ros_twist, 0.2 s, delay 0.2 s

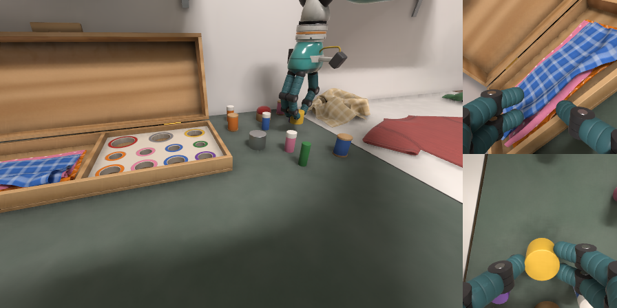R 553 -380 56, 0 -2 -100, -23 97 -1, 24, tips 0 -21 145, 12 20 146, -12 21 147. L 485 243 84, 88 -10 -47, -41 -66 -63, 29, tips 0 24 145, 12 -23 147, -12 -23 147. Base. Head -24 30. Camera 183 -37 209, 79 -35 -50, -41 -91 0

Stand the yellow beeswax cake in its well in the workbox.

right_twist: {linear: {x: -0.048, y: 0.071, z: 0.049}, angular: {x: 0.00, y: -0.02, z: 0.11}}
right_gripper: {position: 0.010}
right_thumb: {thumb_x: 0.000, thumb_y: 0.000, thumb_z: 0.000}
right_index: {index_x: 0.000, index_y: -0.006, index_z: 0.000}
right_middle: {middle_x: 0.000, middle_y: 0.000, middle_z: 0.000}
left_twist: {linear: {x: 0.000, y: 0.000, z: 0.000}, angular: {x: 0.00, y: 0.00, z: 0.00}}
left_gripper: {position: 0.030}
left_thumb: {thumb_x: 0.000, thumb_y: 0.000, thumb_z: 0.000}
left_index: {index_x: 0.000, index_y: 0.000, index_z: 0.000}
left_middle: {middle_x: 0.000, middle_y: 0.000, middle_z: 0.000}
cmd_vel: {linear: {x: 0.000, y: 0.000}, angular: {z: 0.00}}
head: {pan: 0.00, tilt: 0.00}
